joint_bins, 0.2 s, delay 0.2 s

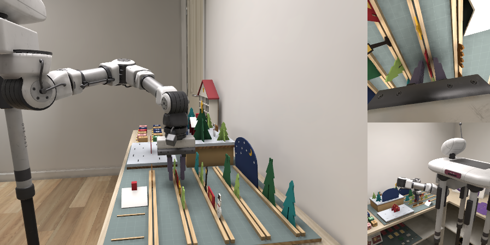R joints -54 100 102 122 88 73 24, 647 -41 39, 1 -1 -100, -100 1 -1, 24. Torso joints 642. Base. Camera 571 -772 334, 13 98 -17, 99 -14 -1

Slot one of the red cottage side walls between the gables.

129 129 129 128 129 129 127 1 128 128 128 128
